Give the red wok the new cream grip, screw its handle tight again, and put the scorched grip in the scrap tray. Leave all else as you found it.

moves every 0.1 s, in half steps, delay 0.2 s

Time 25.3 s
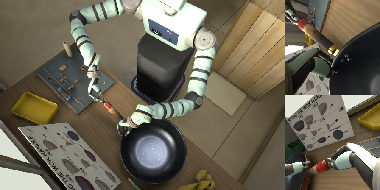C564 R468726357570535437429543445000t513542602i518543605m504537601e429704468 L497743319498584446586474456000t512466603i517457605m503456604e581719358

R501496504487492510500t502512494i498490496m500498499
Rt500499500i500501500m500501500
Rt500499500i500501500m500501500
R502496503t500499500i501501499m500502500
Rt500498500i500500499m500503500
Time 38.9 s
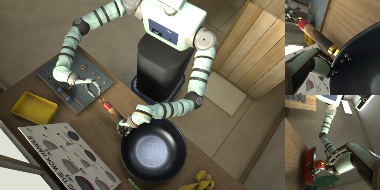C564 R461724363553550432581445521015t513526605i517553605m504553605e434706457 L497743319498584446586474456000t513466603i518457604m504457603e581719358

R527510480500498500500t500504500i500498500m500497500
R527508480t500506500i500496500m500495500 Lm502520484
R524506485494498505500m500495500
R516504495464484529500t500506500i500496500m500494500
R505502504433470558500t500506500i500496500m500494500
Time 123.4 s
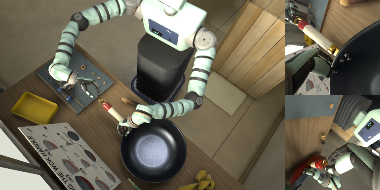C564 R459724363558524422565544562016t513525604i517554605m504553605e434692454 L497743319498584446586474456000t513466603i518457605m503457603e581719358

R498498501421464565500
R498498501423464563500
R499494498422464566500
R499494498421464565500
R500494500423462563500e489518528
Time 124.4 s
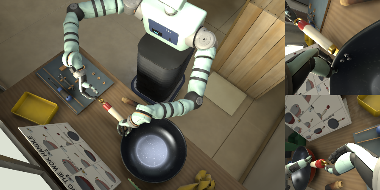C564 R459723362588519455455565439015t513525604i517553605m504553605e427697472 L497743319498584446586474456000t513466603i518457605m503457603e581719358

hold
hold
R515504494515506486500
R526510485526512475500t500502500i500497500m500497500
R528510481518510481500t500504500i500495500m500495500
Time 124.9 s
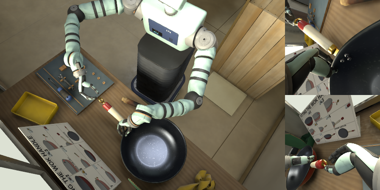C564 R460723362588522458453553430015t513525604i517553605m504553605e427698471 L497743319498584446586474456000t513466603i518457605m503457603e581719358

R524506485512506489500t500504500i500494500m500495500
R515504494534516472500t500504500i500494500m500495500
R506500501563528450500t500504500i500494500m500495500
R504500505575534441500t499504500i500494499m500499499
R506498505577536437500t500501500m500497499e515474461
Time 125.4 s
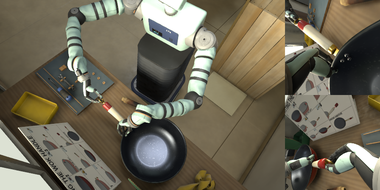C564 R465726358586512451463581455005t513530604i517547606m504549606e429695464 L497743319498584446586474456000t513466603i518457605m503457603e581719358

R506496505577536437500t501506498i500496498m500496498
R504496505577536437500t501511496i500494497m500493497
R506496505577534437500t502515494i499492496m500491496
R506494505576534438500
R505494506576534438500
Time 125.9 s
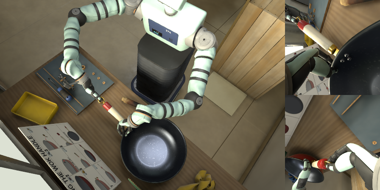C564 R465726358571509430518594530000t513532604i518541604m503548606e434691455 L497743319498584446586474456000t513466603i518457605m503457603e581719358

R505494506576536438500
R504494505577536437500
R504494505577536437500t502510496i501494498m501495498
R505492504575536436500t502508497i501495498m501496498
R505492504575536436500t501507498i500496499e508524491
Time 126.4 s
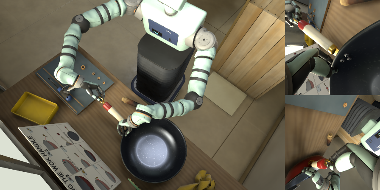C564 R465726358556528422574526563000t512534603i516541604m503546605e438695448 L497743319498584446586474456000t513466603i518457605m503457603e581719358

R502494503576536438500t500502499i499498499m500499499e503520500
R502494503569532443500t499500500i499501500m499501500
Rt500499500i499501500m499501500
R501496504498500501500t501499500i499503500m499501500
R497496510478492517500t501499500i500503500m500502500
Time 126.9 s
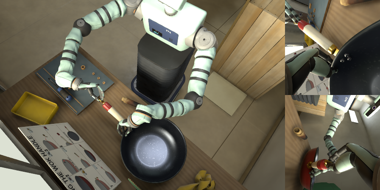C564 R465726359555549432581447527000t511532604i517541604m503548605e437700450 L497743319498584446586474456000t513466603i518457605m503457603e581719358

R491492514471488524500t501496500i500507500m500505500
R483490520461482532500t501494500i501508501
R480488523451478542500t501493501i501508501
R483490518437472553500t500497501
R490494513426466561500
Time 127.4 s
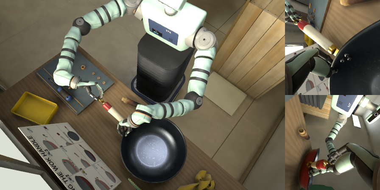C564 R462725361553541426585475547011t513527604i517549605m503552605e436697451 L497743319498584446586474456000t513466603i518457605m503457603e581719358

R495496506422464566500t500501500m501500500
R500498503422462566500e496476511
R500500500422462566500
R500498500422464566500
R500496500421464565500
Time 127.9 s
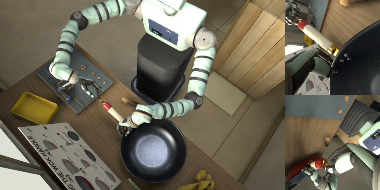C564 R460724363561518423555560558015t513525605i517553606m504553606e434691455 L497743319498584446586474456000t513466603i518457605m503457603e581719358

R498496501421464565500
R498496501421464565500
R500494500421464565500
R502492499421466565500
R502492499423466563500e492522526
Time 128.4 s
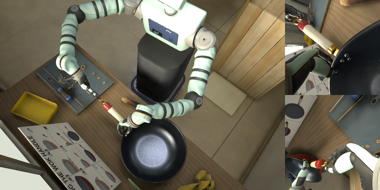C564 R459723362579508439489599499015t513526605i517553606m504553606e429692466 L497743319498584446586474456000t513466603i518457605m503457603e581719358

R500494500423464563500
R501494502427466560500
R501494502453480538500
hold
R504498502
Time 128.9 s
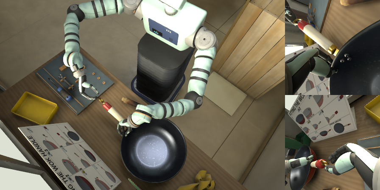C564 R459723362588521458454555430015t513526605i517553606m504553606e427699472 L497743319498584446586474456000t513466603i518457605m503457603e581719358

hold
R506498501
R515502494503502498500
R526506485506502495500t500503500i500496500m500497500
R527506482505502496500t500505500i500494500m500494500
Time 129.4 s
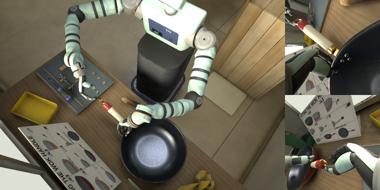C564 R460723362588521458453552429015t513526605i517553606m504553606e427699471 L497743319498584446586474456000t513466603i518457605m503457603e581719358

R524506485508504494500t500505500i500494500
R515504494534516472500t500505500i500494500m500494500
R506502501565530446500t500505500i500494500m500494500
R504500505579536435500t500505500i500494500m500499499
R505498504581538434500t500503499i500497499m500497498
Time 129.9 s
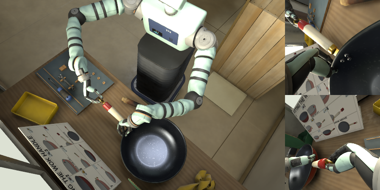C564 R465726358587515453458573446004t513531605i517547606m504549606e429696465 L497743319498584446586474456000t513466603i518457605m503457603e581719358

R506498505581538434500t501509496i500494497m500495497
R506498505581538434500t502515494i499492496m500492497
R506496505581536434500t502515493m500492496e522490453
R505496506581536434500t501514494i499492496m500492496
R505494506581536434500t502514494
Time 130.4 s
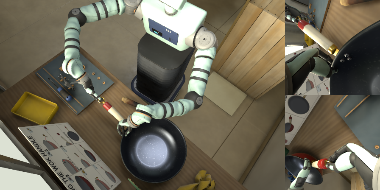C564 R465726358573509432511596524000t513534604i517541604m504547606e433691456 L497743319498584446586474456000t513466603i518457605m503457603e581719358

R505494506581538434500 Lt506459469
R505494506578538434500
R506494505578538434500t502511496i500494497m500495498
R505492504578536434500t501509497i500495498
R504492505579536433500t501508497i500496498m500497499
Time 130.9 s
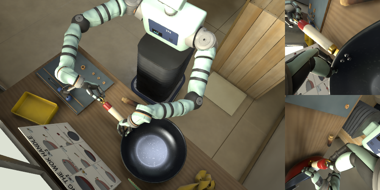C564 R466726358556527422572530562000t512535603i517541604m503546605e438695449 L497743319498584446586474456000t512466603i518457605m503457603e581719358

R505492504581538434500t500503499i500498499m500499499 L501496502
R504492502573536440500t500500499i500501500m500501500e496518508
Rt500499500m500502500
R502496506498500501500t500499500i500502500m500502500
R497496510479490516500i500503500m500502500
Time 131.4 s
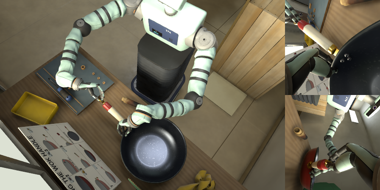C564 R466726358554549432581447526000t512532604i517542604m503547605e437700450 L497743319498584446586474456000t512466603i518457605m503457603e581719358

R488492514472486523500t501496500i500508501m500505500
R483490520461482532500t501494500i500508501m500505500
R480488523450478543500t501493500i501508501
R483490518437472553500t500496500m501502500
R490494513429466561500t500499500i501502500
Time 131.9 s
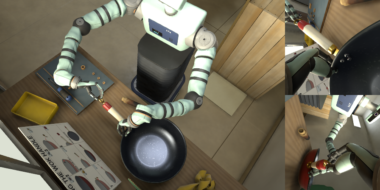C564 R462725361553541426585475547011t513527604i517550605m503552605e436697451 L497743319498584446586474456000t512466603i518457605m503457603e581719358

R495498506422464566500
R500498503422462566500
R498498501422462566500e491480514
R500498500422464566500
R500496500421464565500
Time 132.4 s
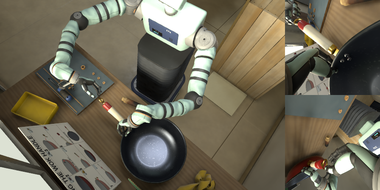C564 R460724363561519423555560558015t513525604i518553605m504553605e433691456 L497743319498584446586474456000t512466603i518457605m503457603e581719358

R500494500421464565500
R499496498422464566500
R499496498424464565500
R500494500421464565500
R501492502421464565500
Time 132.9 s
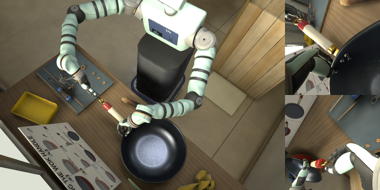C564 R460723362579509439489599500015t513525604i518553605m504553605e429691465 L497743319498584446586474456000t512466603i518457605m503457603e581719358

R501492502423464563500e494534525
R502494499426466558500e498540517
R501496502454480535500
R502498503484494512500
hold
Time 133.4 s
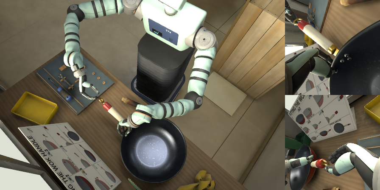C564 R460723362588521458454555430015t513525604i518553605m504553605e427699472 L497743319498584446586474456000t512466603i518457605m503457603e581719358

hold
R513502490510504493500
R524508482516508488500t500502500i500498500m500498500
R527508480511506492500t500504500i500496500m500495500
R525506484508504491500i500496500
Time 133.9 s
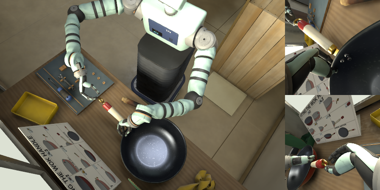C564 R461724361588520457454556431015t513525604i518553605m504553605e428698470 L497743319498584446586474456000t512466603i518457605m503457603e581719358

R515504494534516472500t500504500i500495500m500495500
R506502501563530447500t500503500i500495500m500495500
R504500505577536437500t500503500i500495500m500499500
R504498505581536434500t500502500i500495500
R506498505579536435500i500498499m500497498
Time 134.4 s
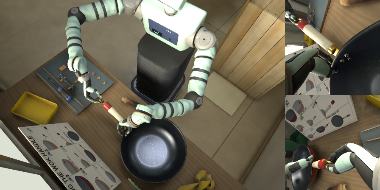C564 R465726358584510446471592472005t513530604i518546605m504549606e430694463 L497743319498584446586474456000t512466603i518457605m503457603e581719358

R506498505579538435500t501508497i499496497m500494497
R506496505581536434500t502514495i499493496m500492497
R506494505581536434500t502515494i499493497m500492497
R506494505579536435500t501512495m500492497
R506494505577536437500
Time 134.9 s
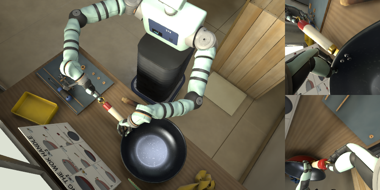C564 R465726358568511428527587540000t513533603i517542603m504548606e435692453 L497743319498584446586474456000t512466603i518457605m503457603e581719358

R505494504576538435500t502511496m500493497
R504494505578538434500t502509497i500495498m500495498
R504494505578536434500t501507498i500497499e516522481
R505492504579536435500t501505499m500497499
R504492502579538435500t500502499i500499499m500499499
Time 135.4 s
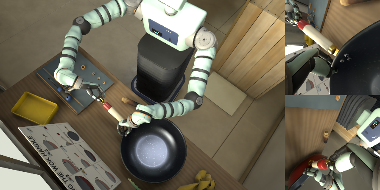C564 R466726358554533423580509560000t513534603i517542604m503546605e439697448 L497743319498584446586474456000t512466603i518457605m503457603e581719358

R502494503571534441500t500500499i500501500m500501500
Rt500500499i500502500m500502500
R502498506498500501500t500499499i500503500
R497496510479492516500t501499500i500503500m500502500
R491490514471488522500t501496500i500504500m500504500
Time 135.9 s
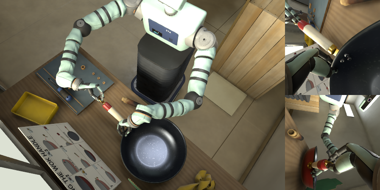C564 R466726358554549432581448527001t512532603i517543604m503548606e438700450 L497743319498584446586474456000t512466603i518457605m503457603e581719358

R484488519461482532500
R480488523450476543500t500497500i499502500
R482492519437472553500t500499500
R490494513427466563500i500503501m500501500
R495496506422464566500t500499501i501504501
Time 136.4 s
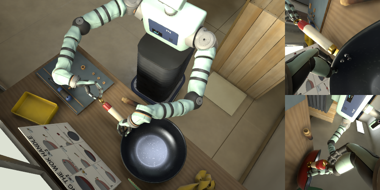C564 R461724362553538424584488553009t513528603i517547604m503552606e436696451 L497743319498584446586474456000t512466603i518457605m503457603e581719358

R500498503422462566500i501504501e495476506
R500498500422462566500t500498501
R500498500422464566500i500502501
R500498500422464566500i500501500
R498496501421464565500i500501500
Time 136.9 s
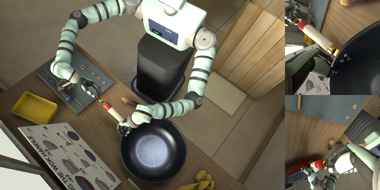C564 R460724362564515425543574552013t513526604i518552605m503553606e433691457 L497743319498584446586474456000t512466603i518457605m503457603e581719358

R499494498423464563500 Lt508459469i497527482
R499494498424464565500
R500494500421464565500
R503492500421464565500e490524527
R501494502421464565500e492532523
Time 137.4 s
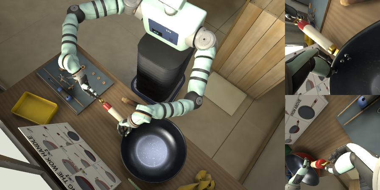C564 R460723362582510443478596484014t513526604i518553605m503553606e428693467 L497743319498584446586474456000t512466603i518457605m503457603e580719358

R503494500427466560500
R500494500455480537500
R501496502
hold
hold
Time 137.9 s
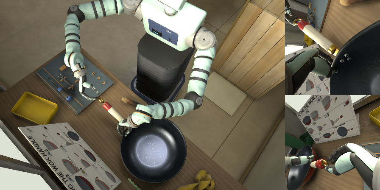C564 R460723362588522458453552429014t513526604i518553605m503553606e427699472 L497743319498584446586474456000t512466603i518457605m503457603e580719358

R515502494504502495500
R526506485507502492500t500502500i500497500m500496499
R528508481505502496500t500504500i500495500m500494499
R524506485506504495500t500504500i500495500m500494500
R515504494534516472500t500504500i500495500m500495500
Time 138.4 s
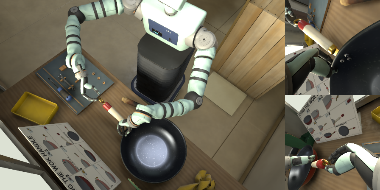C564 R463724360588520457454556431012t513526604i518552605m503551605e428700469 L497743319498584446586474456000t512466603i518457605m503457603e580719358

R506502501565530446500t500504500i500495500m500497500
R504500505579536435500t500504500i500494500m500500499
R505498504581538434500t500502499i500497499m500497498
R505498504582538436500t501507497i500496497m501495497
R506498505581536434500t502513495i499493496m501492497
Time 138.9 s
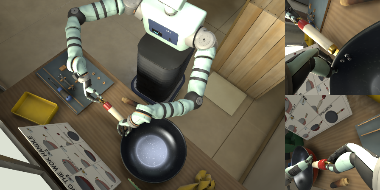C564 R465726358583509445475594478003t512531605i518545606m503549606e430694462 L497743319498584446586474456000t513466603i518457605m503457603e581719358

R506496505581536434500t502515494i499493496
R505494506579536435500t502513495
R505494506579538435500
R505494504579538433500m500494497e525510461
R505494504578538434500
